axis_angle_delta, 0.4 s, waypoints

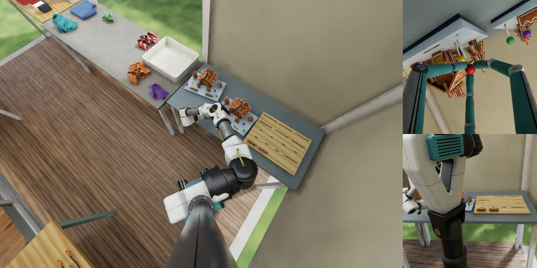R 584 -401 72, 17 -95 -28, 64 -11 76, 15, tips 0 -12 198, 12 7 199, -13 8 199. Base. Camera 28 -29 1185, 33 -14 -93, -40 -92 0

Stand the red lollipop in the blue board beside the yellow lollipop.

position: 0.3 -0.2 -0.5; rotation: -0.95 -0.30 -0.02 0.6; gripper: 0.0; thumb: 0.0 0.7 -0.2; index: -1.2 -0.4 -0.4; middle: 1.4 -0.8 -0.5
base: 0.0 0.0 0.0
